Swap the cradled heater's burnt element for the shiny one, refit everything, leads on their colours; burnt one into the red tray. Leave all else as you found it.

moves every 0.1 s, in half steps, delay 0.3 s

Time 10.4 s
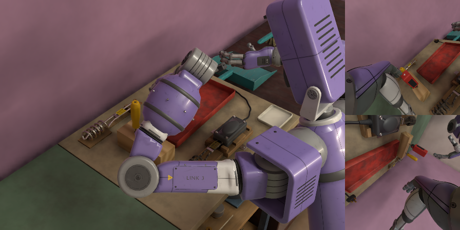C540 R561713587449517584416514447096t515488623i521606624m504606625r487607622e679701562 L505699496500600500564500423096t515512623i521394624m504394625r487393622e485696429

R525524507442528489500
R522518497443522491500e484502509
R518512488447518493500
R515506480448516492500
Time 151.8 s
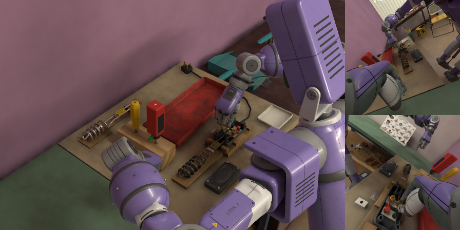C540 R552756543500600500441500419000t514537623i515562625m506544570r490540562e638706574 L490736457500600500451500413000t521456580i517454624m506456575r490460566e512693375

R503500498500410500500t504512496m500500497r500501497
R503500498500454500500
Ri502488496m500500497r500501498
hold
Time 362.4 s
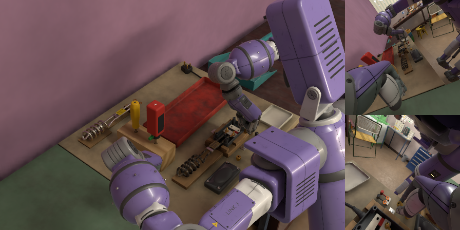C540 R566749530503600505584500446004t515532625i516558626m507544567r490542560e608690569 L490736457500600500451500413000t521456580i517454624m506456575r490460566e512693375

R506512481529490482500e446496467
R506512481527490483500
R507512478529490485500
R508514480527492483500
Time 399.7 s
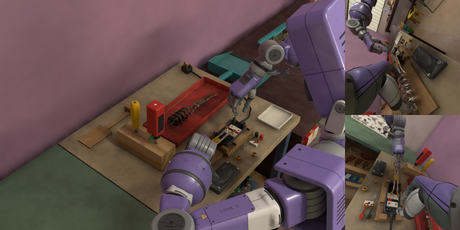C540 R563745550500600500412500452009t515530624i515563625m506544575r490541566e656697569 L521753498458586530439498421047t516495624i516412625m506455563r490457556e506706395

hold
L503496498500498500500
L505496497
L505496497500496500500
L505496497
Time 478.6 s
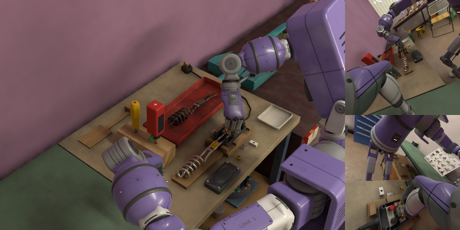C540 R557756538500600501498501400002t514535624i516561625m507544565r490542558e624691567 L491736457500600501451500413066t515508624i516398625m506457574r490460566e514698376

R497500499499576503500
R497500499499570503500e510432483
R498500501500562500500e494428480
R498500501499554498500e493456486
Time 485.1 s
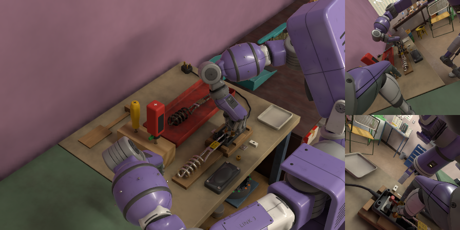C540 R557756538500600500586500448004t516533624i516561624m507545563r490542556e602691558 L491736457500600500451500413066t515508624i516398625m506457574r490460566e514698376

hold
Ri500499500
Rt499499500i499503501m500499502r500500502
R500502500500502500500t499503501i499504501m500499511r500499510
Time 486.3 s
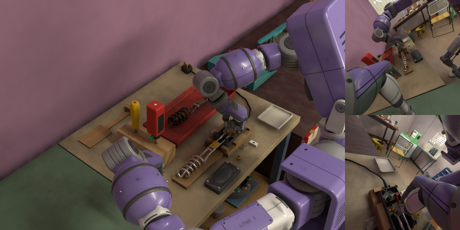C540 R556756538500600500599500489002t515537625i516564625m507544574r490541566e598689554 L491736457500600501451500413066t515508624i516398625m506457574r490460566e515697376

R501500497498566501500t502516494m500500497r500500497
R500500500500566500500t502511496i500492498m500500497r500500497
R499500498499566498500t502513496i500492498m500500497e535502519
R498500497498554501500t504515495i501490497m500500497r500500497
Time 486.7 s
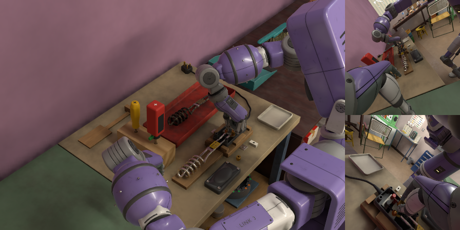C540 R557756538500600500586500449001t514537624i516561624m507544571r490541563e601691557 L491736457500600501451500413066t515508624i516398625m506457574r490460566e515697376

R498502497498538501500t504517494i501489497m500500497
R499502498500526500500m500500497r500501497
R499502498500522500500i501490497m500500497
R497502499498522501500m500500497r500501498
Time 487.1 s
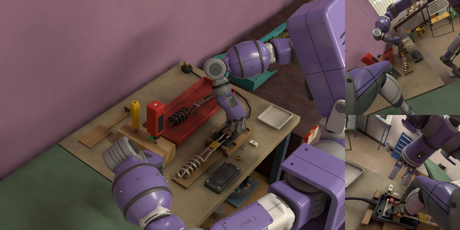C540 R557756538500600500557500418001t514536625i516560624m507544567r490541560e608691561 L491736457500600501451500413066t515508624i516398625m506457574r490460566e515697376

R499502498498522501500e517498507
R499502498501532502500
R499502498501550502500m500501499r500501499
R499500498500562500500e553494517
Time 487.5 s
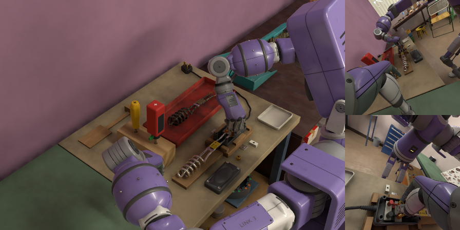C540 R557756538500600500542500409001t515536625i516560624m507544564r490542557e612692563 L491736457500600501451500413066t515508624i516398625m506457574r490460566e515697376

R499500498500566500500
R499500498500566500500
R499500498498564501500e556486510
R499500498498564501500
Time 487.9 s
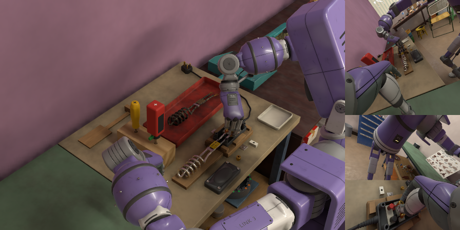C540 R557756538500600501505500400002t516536625i516561625m507545563r490543556e620691566 L491736457500600501451500413066t515508624i516398625m506457574r490460566e514698376

R498500497500564500500
R498500497500564500500
R498500497500564500500e539466497
R499500498500564500500
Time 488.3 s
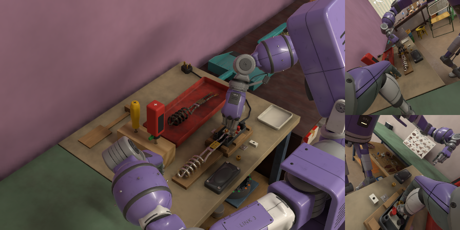C540 R557756538500600500458500409002t516536625i516561625m507545563r490543556e632688569 L491736457500600501451500413066t515508624i516398625m506457574r490460566e515697376

R497500499500564500500e525470495
R497502499501564502500e518476495
R496502498503560501500e512482496
R498500497502556499500e507504500
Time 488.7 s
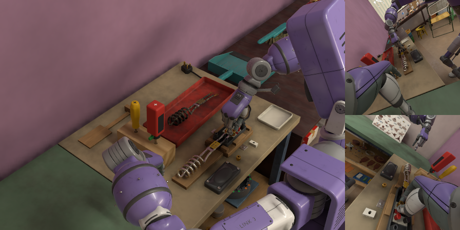C540 R557756538501600500421500439002t515536625i516560625m507545562r490543556e641682568 L491736457500600501451500413066t515508624i516398625m506457574r490460566e514698376

R497500499500558500500e511524505
R496500501501554502500t505518494i501491497
R496500501501530502500
R496500501503510501500
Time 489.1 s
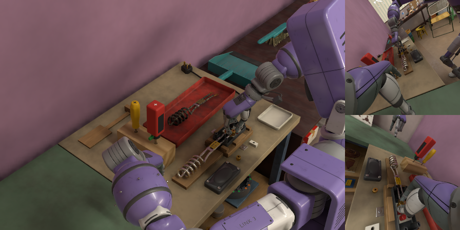C540 R557756537501600500402501480002t513536625i516560624m507545562r490543556e644680568 L491736457500600501451500413066t515508624i516398625m506457574r490460566e514698376

Rt508518494
R499500498500498500500
hold
R498500501t509518494
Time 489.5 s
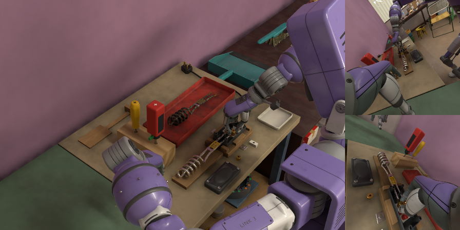C540 R557756537500600499400500499002t512536624i516560624m507545562r490543556e645683569 L491736457500600501451500413066t515508624i516398625m506457574r490460566e514698376

hold
hold
R496500501t506510497i501495498
R496500501504500499500t500501500i500499500
R496500501t500499500i500501500
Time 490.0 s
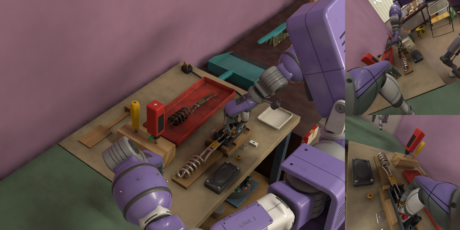C540 R557756537500600499400500498001t512536624i516560624m507545562r490543556e646683569 L491736457500600501451500413066t515508624i516398625m506457574r490460566e514698376

R496500501502498499500t500499500i500502500
R498502501502484499500t501499500i500503500
R499502503502468499500t501499499i500504500e506500501
R499500503502454499500t502498499i500501500e507508503
R499500503500442500500i500499500
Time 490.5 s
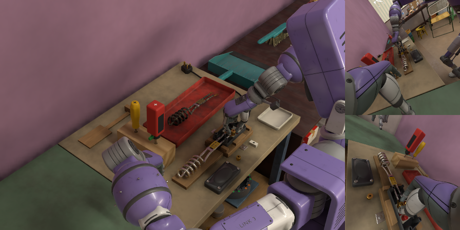C540 R557756537500600500400500498005t511533625i516561624m507545562r490543556e645683569 L491736457500600501451500413066t515508624i516398625m506457574r490460566e515698376

R498500501500436500500i500497500e497538507
R498500501500428500500t501498500i500498500m500499502r500499502e491572508
R502500499500418500500m500500502
R502500499498408501500t500497500i499501500m500499504r500499503
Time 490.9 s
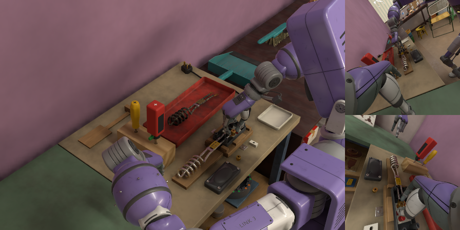C540 R557756538501600501406501466008t512531624i516563624m507545562r490543556e645684569 L491736457500600501451500413066t515508624i516398625m506457574r490460566e515697376

R500500500498400501500t499497501m500500502
R500502500500396500500m500500502
R499500498500394500500t501499500m500499503r500499503e404510484
R499500498500408500500t501501500i500501501m499499505r500499505
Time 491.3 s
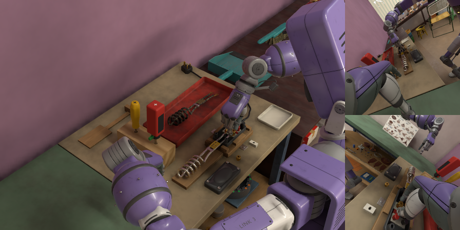C540 R557756538501600501441501419008t514530624i516562625m507545565r490542558e640696570 L491736457500600501451500413066t515508624i516398625m506457574r490460566e514698376

R500500500500448500500t502501500m499500505r500499505
R501502502m499500505r500500504
Rm500500502r500500502
Ri500502500m500500502
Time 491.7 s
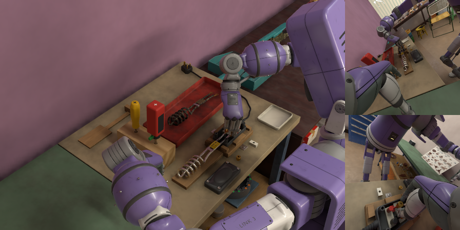C540 R556756537500600500511500401010t514528624i515563625m507543568r490541561e622700567 L491736457500600501451500413066t515508624i516398625m506457574r490460566e514698376

Rt500505500i500496500m500500502r500500501
R504502499
R507502500t500505500
Rt500505500i500501500
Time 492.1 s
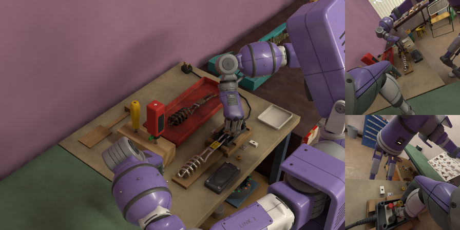C540 R556756538500600500517500402009t515529624i515563625m506543573r490540565e620700566 L491736457500600501451500413066t515508624i516398625m506457574r490460566e514698376

R503502501502502499500t501505499i501496499
R503502501502508499500t502511496i502489496m500500497r500500497
R503502501500516500500t502516494i503483494
R503500501500528500500m500500497r500500497
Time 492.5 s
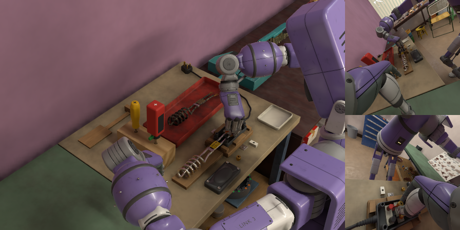C540 R557756538500600500517500401003t515534625i515560625m506543574r490541566e621700567 L491736457500600501451500413066t515508624i516398625m506457574r490460566e514698376

R501500502500540500500t503516494i503484494m500500497r500500497e537492508
R501500502500554500500m500500497
R501500502500564500500m500500497r500500497
R503500501500570500500t505516495m500500497r500500497
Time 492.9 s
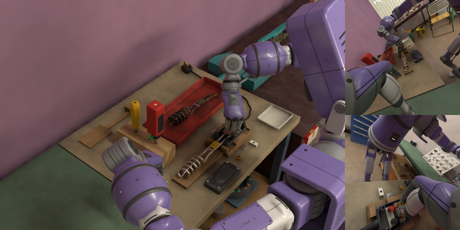C540 R557756538501600501501501400001t513535624i516559625m506543571r490541563e624700568 L491736457500600501451500413066t515508624i516398625m506457574r490460566e514698376

R502500499501570502500e562484506
R500500500500568500500t506515495m500500497r500501497
R500498500500568500500
R502500499500570500500t506516495m500500497
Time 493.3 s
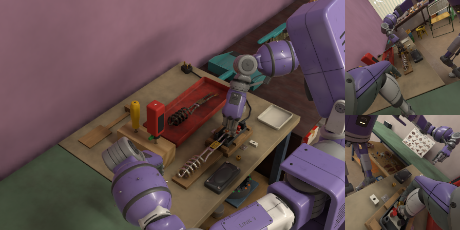C540 R557756538501600501456501410001t513535624i517559625m506544568r490541559e635699570 L491736457500600501451500413066t515508624i516398625m506457574r490460566e515698376

R502500499499570503500m500501498r500501499e535474498
R502500499500568500500
R502500499500570500500
R502500499500570500500
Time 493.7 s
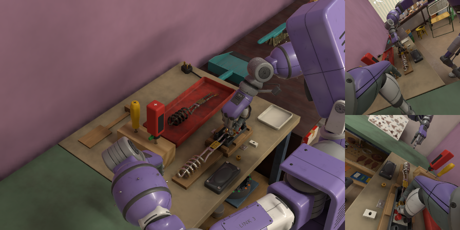C540 R557756538501600501418501443001t514535624i517559625m506544564r490542557e645695570 L491736457500600501451500413066t515508624i516398625m506457574r490460566e514698376

R501500497499558503500
R501500497499532503500
hold
hold
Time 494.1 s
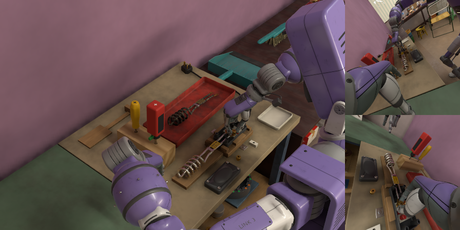C540 R557756538501600501401501490002t515535624i517559625m506544564r490542556e648691570 L491736457500600501451500413066t515508624i516398625m506457574r490460566e514698376

Rt505513495i501486495m500501499r500501500
Rt502506498i500494498m500500499
Rt500499500i500501500m500499500r500499500
Rt500499500m500499501r500499500
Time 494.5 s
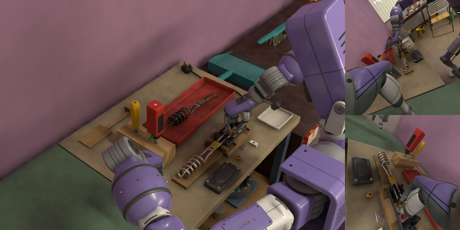C540 R557756538500600501400500498002t514535624i517559625m506545564r490542556e648691570 L491736457500600501451500413066t515508624i516398625m506457574r490460566e514698376

Rt501498500i501502500
Rt501497500i500502500
Rt501496501i500503500
Rt502495501i500502500
Ri500500499
Rt502495501i500499500
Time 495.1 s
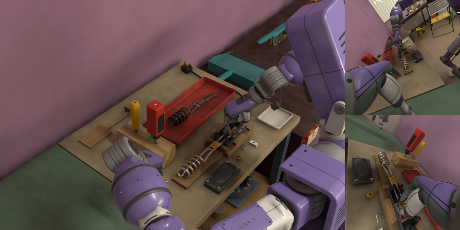C540 R557756538500600500400500498004t513534623i517562625m506544564r490542556e648691570 L491736457500600501451500413066t515508624i516398625m506457574r490460566e514698376

Rt503494501
R502502499499488498500
R502502499499472498500t503494501
R502502499500452500500t503493502
R500500500500436500500
